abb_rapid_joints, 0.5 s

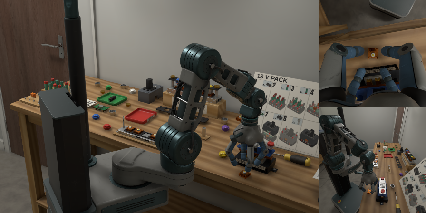R joints 49 -57 10 123 0 47 -57, 480 -83 61, 0 0 -100, 43 90 0, 60, tips 0 -40 158, 40 0 158, 0 39 158, -40 0 158. Torso joints 587. Base. Camera -407 -1153 875, 41 82 -40, 89 -45 0
MoveAbsJ [49.2,-57.0,9.6,123.3,0.0,46.9,-56.6], vmax, fine, tool0;
g_MoveTo 60.0;
Set_thumb [0.0,-39.6,157.7];
Set_index [39.6,0.0,157.6];
Set_middle [0.0,39.3,157.5];
Set_ring [-39.9,0.0,157.7];
Set_torso [587.4];
Set_base [0.0,0.0,0.0];

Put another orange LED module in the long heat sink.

MoveAbsJ [48.8,-56.9,11.1,123.9,0.1,44.9,-55.8], vmax, fine, tool0;
g_MoveTo 48.5;
Set_thumb [0.0,-34.5,156.8];
Set_index [33.1,0.0,155.9];
Set_middle [0.0,32.9,155.8];
Set_ring [-33.3,0.0,156.0];
